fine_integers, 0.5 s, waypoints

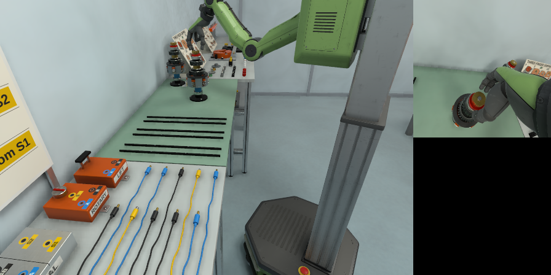R 659 -105 1071, -9 14 -99, 99 -7 -10, 54, tips 15 12 124, 23 81 125, 6 82 125, -10 40 66. Base. Camera -124 899 1303, 51 -69 -51, -82 -58 -4
65880,-10467,107061,-21835,-20217,-437,5448,1505,1201,12416,2345,8129,12518,637,8168,12491,-1002,4045,6569,0,0,0

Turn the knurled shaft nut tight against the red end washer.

58538,-9501,109767,-22135,-21513,-3563,5406,1479,1179,12418,2342,8148,12519,635,8162,12495,-1000,4045,6579,-1,0,-1
